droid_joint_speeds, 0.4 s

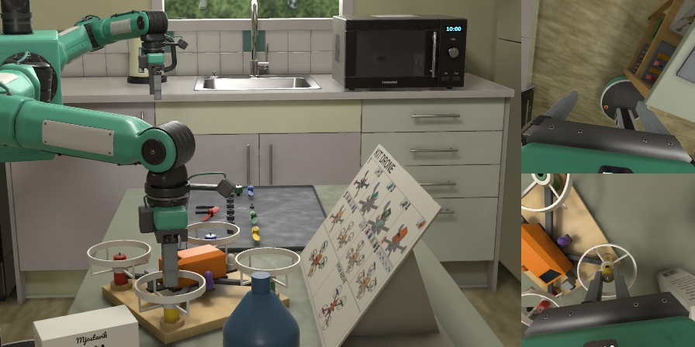R joints 83 102 -88 67 -87 85 -34, 298 -877 893, -1 0 -100, -3 -100 0, 21. L joints 108 65 -91 130 106 -97 66, 417 276 1023, 0 0 -100, 0 -100 0, 110. Torso joints 563. Base. Camera 158 -2013 1341, 24 94 -24, 97 -25 -1

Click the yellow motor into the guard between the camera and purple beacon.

[-0.01, 0.00, -0.02, -0.01, 0.02, -0.03, -0.01, 0.93, 0.00, 0.00, 0.00, 0.00, 0.00, 0.00, 0.00, 0.00, 0.000, 0.000, 0.000, 0.000]
